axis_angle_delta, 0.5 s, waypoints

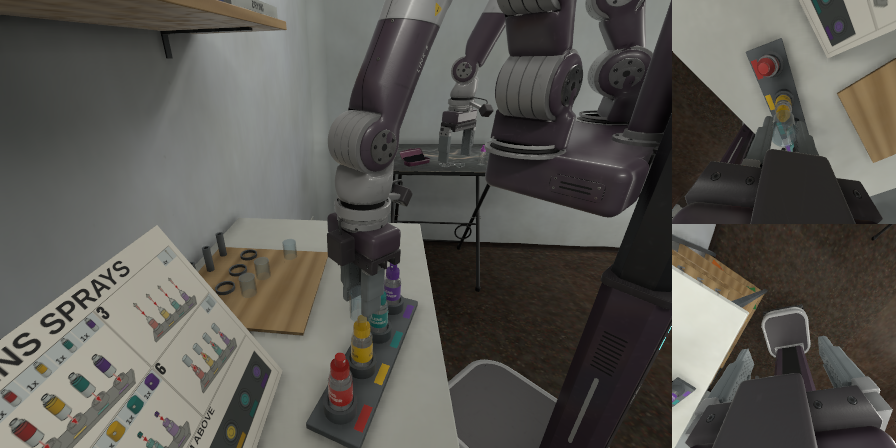R 349 -28 1019, 0 0 -100, 0 -100 0, 94. L 69 567 972, 1 0 -100, 100 -2 1, 31. Base. Camera -230 824 1284, 73 -53 -44, -60 -80 -3

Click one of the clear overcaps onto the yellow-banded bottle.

right position: 0.0 -0.1 0.0; rotation: 0.98 -0.17 -0.05 0.1
left position: -0.1 -0.2 -1.1; rotation: 0.94 -0.11 -0.32 0.1; gripper: 2.8
base: 0.0 0.0 0.0
